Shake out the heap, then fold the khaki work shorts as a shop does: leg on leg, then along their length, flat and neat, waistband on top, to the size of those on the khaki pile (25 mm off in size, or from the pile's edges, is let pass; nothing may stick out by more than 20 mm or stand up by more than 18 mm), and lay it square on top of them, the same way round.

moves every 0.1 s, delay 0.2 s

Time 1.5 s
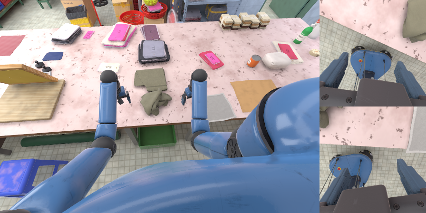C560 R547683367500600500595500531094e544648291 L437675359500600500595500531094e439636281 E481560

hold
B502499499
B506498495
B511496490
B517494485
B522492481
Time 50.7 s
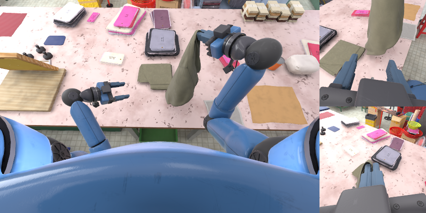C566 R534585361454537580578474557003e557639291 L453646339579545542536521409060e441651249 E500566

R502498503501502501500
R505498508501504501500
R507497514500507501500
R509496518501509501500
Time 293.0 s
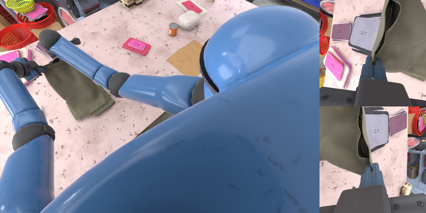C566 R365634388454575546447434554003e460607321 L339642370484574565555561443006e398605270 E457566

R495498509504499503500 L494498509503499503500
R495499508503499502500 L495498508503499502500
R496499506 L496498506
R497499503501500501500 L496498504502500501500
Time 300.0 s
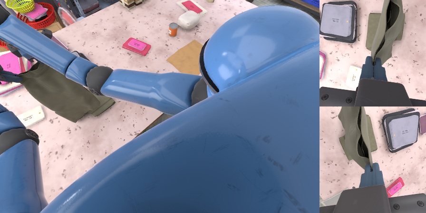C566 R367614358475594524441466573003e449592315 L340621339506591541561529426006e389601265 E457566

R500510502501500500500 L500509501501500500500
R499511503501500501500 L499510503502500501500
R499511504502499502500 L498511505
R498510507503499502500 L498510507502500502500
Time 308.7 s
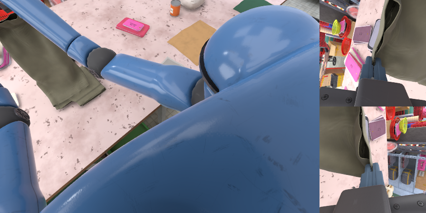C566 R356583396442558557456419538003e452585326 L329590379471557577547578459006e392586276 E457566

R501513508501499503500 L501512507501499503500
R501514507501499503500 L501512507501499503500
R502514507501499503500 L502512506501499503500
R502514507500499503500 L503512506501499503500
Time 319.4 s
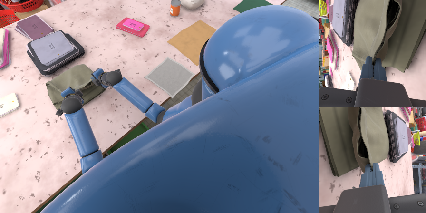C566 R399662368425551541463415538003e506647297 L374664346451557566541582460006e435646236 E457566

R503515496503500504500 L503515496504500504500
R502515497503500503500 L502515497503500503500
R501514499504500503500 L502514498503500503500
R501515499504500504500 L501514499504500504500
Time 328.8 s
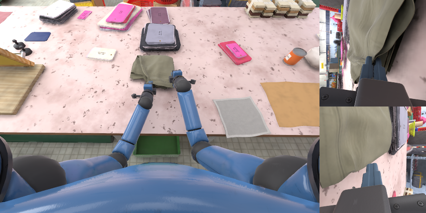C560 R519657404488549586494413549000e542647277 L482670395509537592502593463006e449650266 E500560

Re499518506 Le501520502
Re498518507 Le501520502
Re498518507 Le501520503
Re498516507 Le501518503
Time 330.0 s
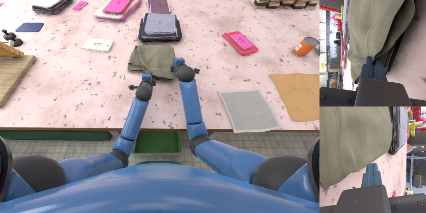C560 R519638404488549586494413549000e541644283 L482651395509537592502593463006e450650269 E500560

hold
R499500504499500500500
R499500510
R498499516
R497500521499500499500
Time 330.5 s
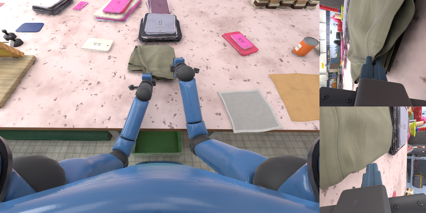C560 R519639406488550586494413550000e541643285 L482651395509537592502593463006e450650269 E500560

R496499525
R496499526499500500500
R497499525499500500500
R497499525499500500500
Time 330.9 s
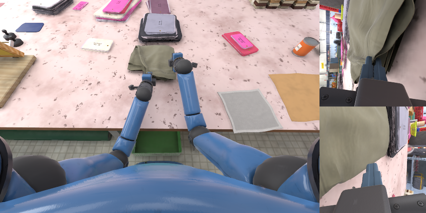C560 R517639416489552585493414551000e539638294 L482651395509537592502593463006e450650269 E500560

R497499524499500500500
R498499522499500499500
R498500521498500499500
R499500521
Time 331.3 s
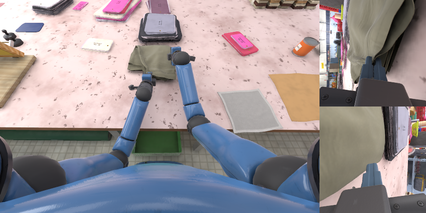C560 R516638426489553584493415552000e538633301 L482651395509537592502593463006e450650269 E500560

R499499520499500500500
R499502518
R500509517
R500517515
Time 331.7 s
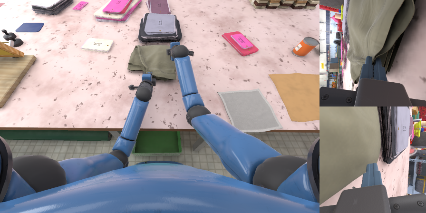C560 R516639436489555583492416554000e537624311 L482651395509537592502593463006e450650269 E500560

R500519511
R500518506
R500514502
R500509500
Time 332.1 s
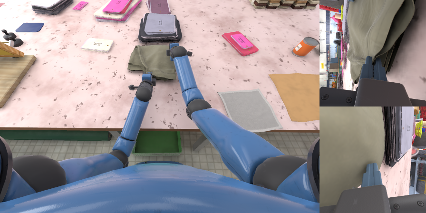C560 R516647441489555583493416554000e537620314 L482651395509537592502593463006e450650269 E500560

R500505500
hold
hold
hold
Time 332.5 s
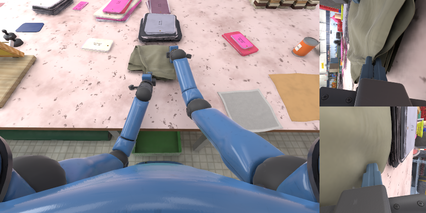C560 R516649442489555583493416554000e537620314 L482651395509537592502593463006e450650269 E500560

R500501500
R500503500
R500503501
R500503501
R500502503
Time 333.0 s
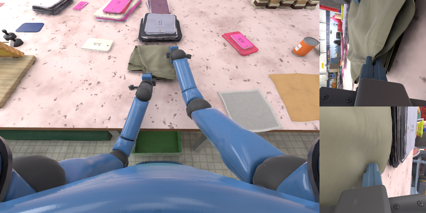C560 R516650442489554583493416554000e537620315 L482651395509537592502593463006e450650269 E500560

R499502505500499500500
R498500507
R497500508501499500500
R496500509
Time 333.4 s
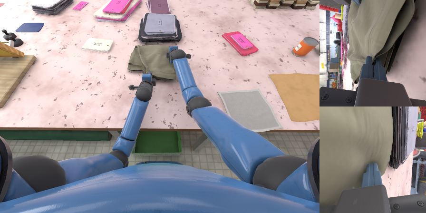C560 R515651444488554583492416554000e536617317 L482651395509537592502593463006e450650269 E500560

R497500509
R497500508501499500500
R497501507
R497501507
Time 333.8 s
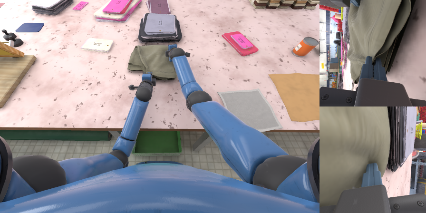C560 R514651447488554584492416553000e536613319 L482651395509537592502593463006e450650269 E500560

R497500508501499500500
R498501508
R498501506
R498501504
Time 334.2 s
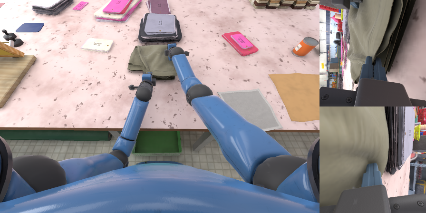C560 R513651451486552584491415551000e535605324 L482651396509537592502593463006e450650269 E500560

R499501503
hold
hold
hold
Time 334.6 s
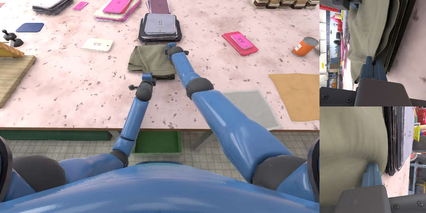C560 R513651452486552584491415551000e534601326 L482651396509537592502593463006e450650269 E500560

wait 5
L499500501
L499500502
L498500503
L497500503
L497500503
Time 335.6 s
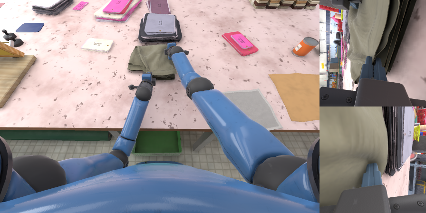C560 R513651452486552584491415551000e534601326 L482651396509537592502593463006e450649270 E500560

L497500504
L497499504
L497499503
L498500503
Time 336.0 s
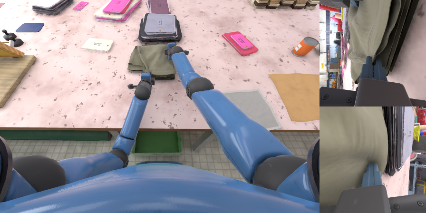C560 R513651452486552584491415551000e534601326 L481651398509537592502593463006e450649270 E500560

hold
L499500501
hold
hold
hold
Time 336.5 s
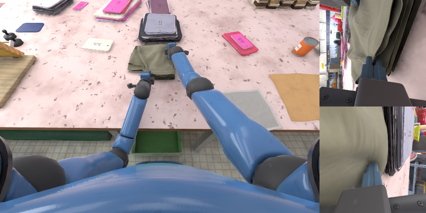C560 R513651452486552584491415551000e534601326 L480651398509537592502593463006e450649271 E500560

hold
hold
hold
L500501501
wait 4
R500495498501500500540
R501489495501500500540
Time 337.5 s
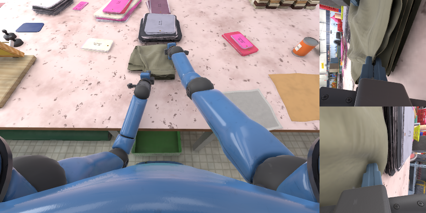C560 R513651452486552584491415551000e534601326 L480652399509537592502593463006e450649271 E500560

R501482493502500501540
R501475491503500501540
R500473491503500500540
R499471493504499501540
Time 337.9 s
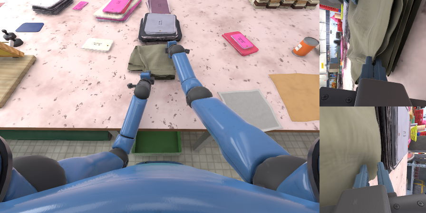C560 R513643449486550586492413549035e536612320 L480652398509537592502593463006e450649271 E500560

R497472497506499501540
R495474501508500501530
R490475505512499502500
R486478508514499503500
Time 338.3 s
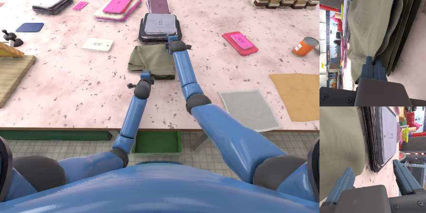C560 R512631448485542590492409541092e535616317 L480652398509537592502593463006e450649271 E500560

R480488508514498503500
R477498506513497503500
R481510504511498503500
R487518502508498502500
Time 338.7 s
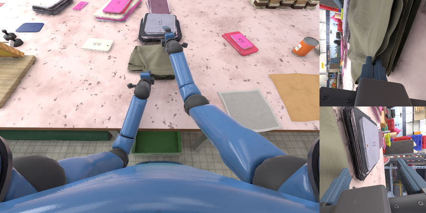C560 R504626451480522596495402521094e533616317 L480652398509537592502593463006e450649271 E500560

R493523500
R499523500
R501520501
R501515500500500500500
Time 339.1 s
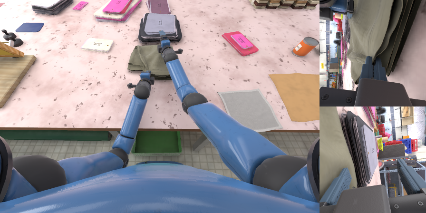C560 R500635452478515597497401514094e531614318 L480652398509537592502593463006e450649271 E500560

R500509500
hold
R500504500
hold
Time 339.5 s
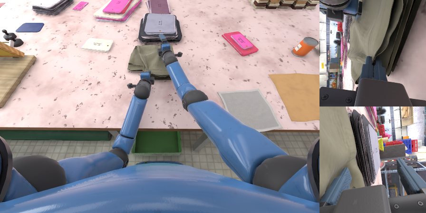C560 R500638452478514596497401514093e531612320 L480651399509537593502593463006e450649271 E500560

hold
hold
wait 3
R500503500
R501499500
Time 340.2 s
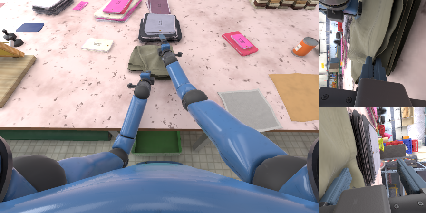C560 R500638452478514596497401514093e531612320 L480652399509537592502593463006e450649271 E500560

R501494500
R500488500
R499481499
R500478499
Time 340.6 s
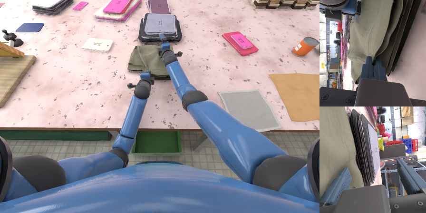C560 R500636452479515597497401514094e531613318 L480652398509537592502593463006e450649271 E500560

R500478500
R500483500
R500489500
R500494500
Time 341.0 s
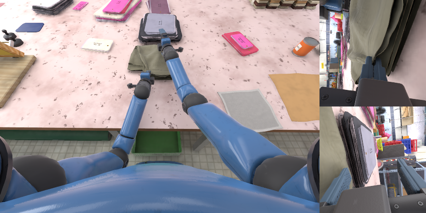C560 R500627452478515597497401514094e532615317 L480652398509537592502593463006e450649271 E500560

hold
hold
hold
hold
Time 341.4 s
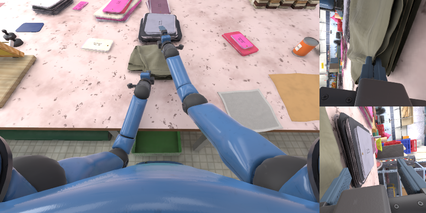C560 R500625452478515597497401514094e532615317 L480652398509537592502593463006e450649271 E500560

R497500500
R494499500500499500500
R490498499
R488498499500499500500
R487498500500498500500
R487497500
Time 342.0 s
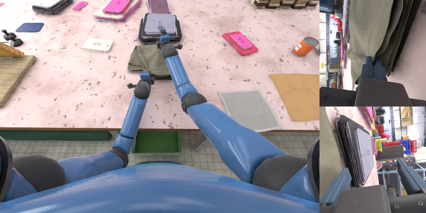C560 R497625452477515596496401514094e530613318 L480652398509537592502593463006e450649271 E500560

R489498500500499500500
R493499500500499500500
R497499500
hold
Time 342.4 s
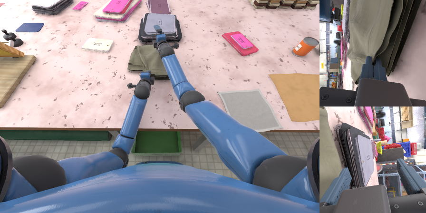C560 R492624452475515596496401514094e528611319 L480652398509537592502593463006e450649271 E500560

hold
hold
hold
R503501496
R505504492
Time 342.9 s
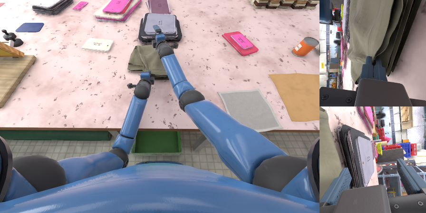C560 R491624452475515596496401514094e528611319 L480652398509537592502593463006e450649271 E500560

R508507490500501500500
R509510489
R506515492500501500500
R503518496
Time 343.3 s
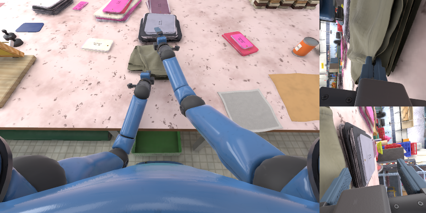C560 R494627448476515596496401514094e530618314 L480652398509537592502593463006e450649271 E500560

R500519498
R500520499
R500515500
R500510500
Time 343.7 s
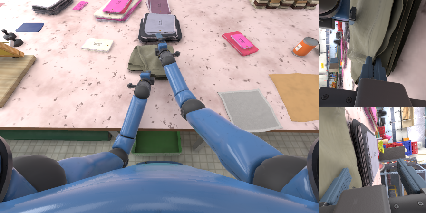C560 R495636447476515596496401514093e530619313 L480652398509537592502593463006e450649271 E500560

R500506500
hold
R500503500
hold
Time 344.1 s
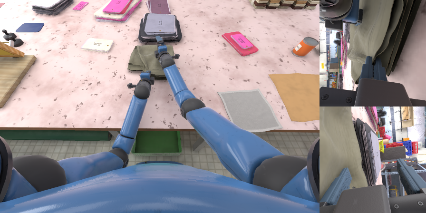C560 R495638447476514596496401514093e530618314 L480652399509537592502593463006e450649271 E500560

hold
L500500500500500500512
hold
hold
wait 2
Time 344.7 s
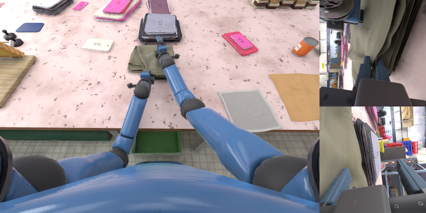C560 R495638447476514596496401514093e530618314 L480651399509536593502593463017e450649271 E500560

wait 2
L500502499
L500500498
L499500496
L499500494
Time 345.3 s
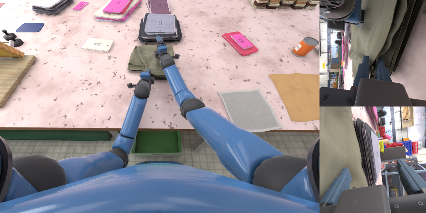C560 R495638447476514596496401514093e530618314 L480651398509537593501593463017e450649271 E500560

L499500492
L500500491
L499500491
L499500490
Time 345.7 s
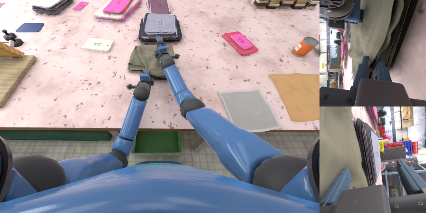C560 R495638447476514596496401514093e530618314 L480651395509537592502593463018e449650268 E500560

L499500490
L499500491
L499500493
L499500495
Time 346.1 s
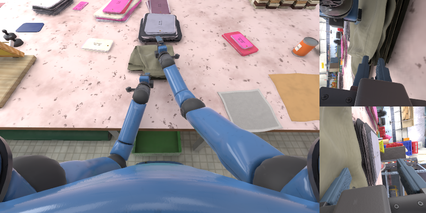C560 R495638447476514596496401514093e530618314 L479650391509537592502593463018e448651264 E500560

hold
hold
hold
L496498500500501501482
L491495500499502501500
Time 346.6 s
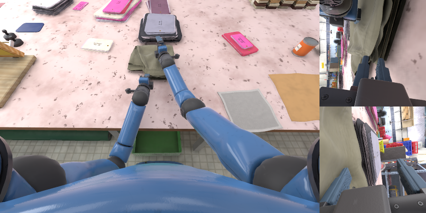C560 R495638447476514596496401514093e530618314 L479650389509537592502593463018e447651263 E500560

L485491501498502501500
L480489503498502502500
L477489505498503503500
L475492507497504503500
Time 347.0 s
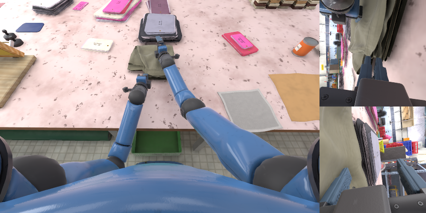C560 R495638447476514596496401514093e530618314 L474647389510539592499592461000e446651264 E500560

L474495509498504502500
L473499511499504501500
L472500514499503500500
L472500517500503500500
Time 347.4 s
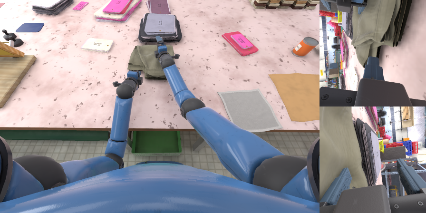C560 R495638447476514596496401514093e530618314 L463644393514542590493591459000e444650268 E500560

L473500519500503500500
L474500521500503500500
L479500523500503500500
L483501524500503500500
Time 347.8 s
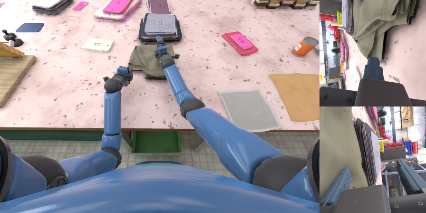C560 R495638447476514596496401514093e530618314 L451644401519542589491591459000e440648275 E500560

L488502526500502500500
L492504527
L495506525
L495507522
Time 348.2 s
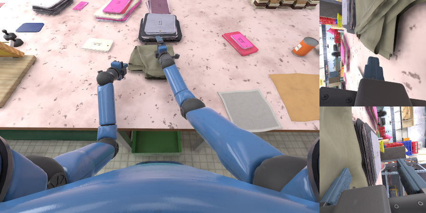C560 R495638447476515596496401514093e530618314 L444645412523542588490591459000e438644286 E500560

L496507517
L498505512
L499502506
hold
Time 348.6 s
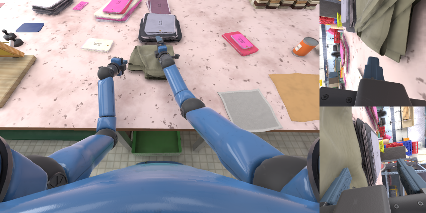C560 R495638447476515596496401514093e530618314 L442648421522542588490591459000e437641292 E500560

hold
L501497500
L502494501499500500500
L503490501
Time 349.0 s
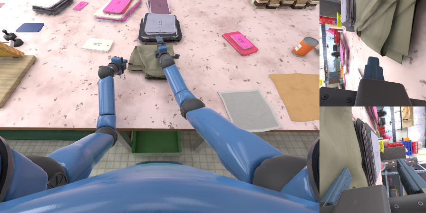C560 R495638447476514596496401514093e530618314 L442648421522542588490591459000e437641292 E500560

L504486501499500501500
L504485500498500501500
L504485500
L503489501499500500500
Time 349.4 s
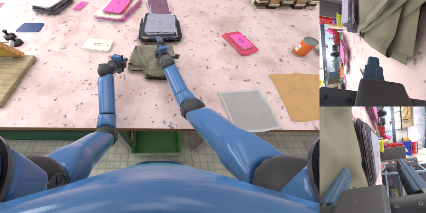C560 R495638447476514596496401514093e530618314 L443643422522544587489590458000e437639294 E500560

L502492501499500500500
hold
hold
hold
